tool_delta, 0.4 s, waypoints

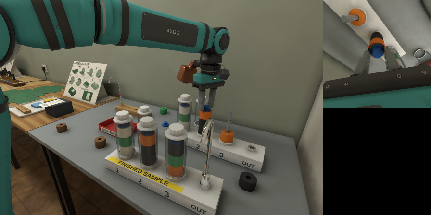R 168 219 566, 0 100 0, -89 0 -46, 36. Camera 396, 0 37 93, 100 1 0

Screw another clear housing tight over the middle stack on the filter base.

R481526448500500491516
